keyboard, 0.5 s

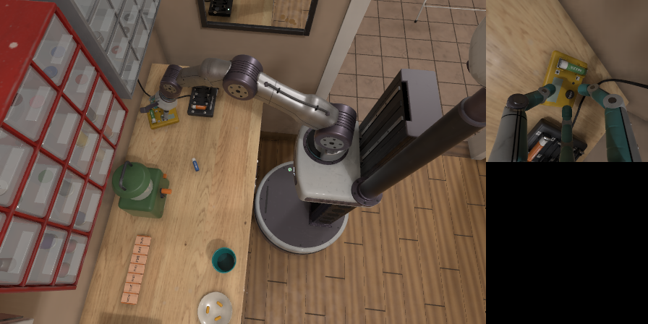R -295 921 573, -40 91 12, -14 -19 97, 36, tips 0 -25 123, 21 12 123, -21 12 123. Camera 996, 0 93 37, 100 0 0

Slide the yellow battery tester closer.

> d6 f25 w9 e1
